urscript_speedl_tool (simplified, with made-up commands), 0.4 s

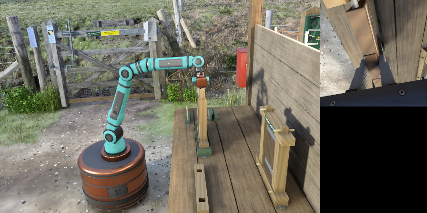R 226 656 1757, -2 97 -24, 100 0 -7, 21. Base. Camera 1011, -3 38 93, 100 8 0

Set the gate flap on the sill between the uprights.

speedl(in_tool([0.002, 0.001, 0.003, 0.00, 0.01, 0.00]), a=5)
rq_move(255)
set_base([0.000, 0.000, 0.000])
